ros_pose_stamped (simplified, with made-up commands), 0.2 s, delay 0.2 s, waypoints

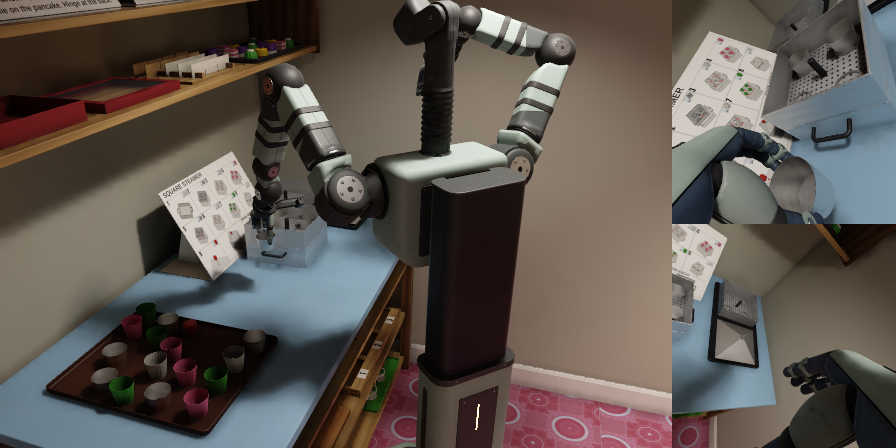R 401 -203 517, -1 0 -100, 100 0 -1, 81, tips 13 -10 103, 18 89 104, 3 90 105, -11 90 102. L 470 274 161, 0 1 -100, -100 -1 0, 48, tips 13 -9 105, 20 -69 105, 5 -70 106, -9 -34 53. Base. Camera -957 675 863, 84 -36 -42, -41 -91 -3
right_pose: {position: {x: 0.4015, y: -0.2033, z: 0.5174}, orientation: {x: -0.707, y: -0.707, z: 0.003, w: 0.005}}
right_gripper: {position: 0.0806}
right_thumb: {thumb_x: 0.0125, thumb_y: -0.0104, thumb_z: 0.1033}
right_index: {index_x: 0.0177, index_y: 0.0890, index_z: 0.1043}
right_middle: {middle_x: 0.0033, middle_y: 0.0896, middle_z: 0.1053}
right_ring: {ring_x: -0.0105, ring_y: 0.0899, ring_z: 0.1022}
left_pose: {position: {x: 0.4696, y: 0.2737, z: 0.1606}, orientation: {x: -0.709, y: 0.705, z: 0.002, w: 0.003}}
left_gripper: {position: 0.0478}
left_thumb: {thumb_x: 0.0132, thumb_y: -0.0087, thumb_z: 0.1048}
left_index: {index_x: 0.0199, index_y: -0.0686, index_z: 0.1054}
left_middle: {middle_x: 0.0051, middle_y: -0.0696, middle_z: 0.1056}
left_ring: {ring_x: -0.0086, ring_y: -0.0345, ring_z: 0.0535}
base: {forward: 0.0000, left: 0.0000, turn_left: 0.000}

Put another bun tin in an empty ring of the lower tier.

right_pose: {position: {x: 0.4013, y: -0.2026, z: 0.5176}, orientation: {x: -0.707, y: -0.707, z: 0.001, w: 0.000}}
left_pose: {position: {x: 0.5355, y: 0.2005, z: 0.1706}, orientation: {x: -0.710, y: 0.704, z: -0.002, w: 0.005}}
left_gripper: {position: 0.0440}
left_thumb: {thumb_x: 0.0131, thumb_y: -0.0107, thumb_z: 0.1048}
left_index: {index_x: 0.0200, index_y: -0.0676, index_z: 0.1055}
left_middle: {middle_x: 0.0051, middle_y: -0.0682, middle_z: 0.1054}
left_ring: {ring_x: -0.0086, ring_y: -0.0345, ring_z: 0.0526}
base: {forward: -0.0004, left: 0.0002, turn_left: 0.000}
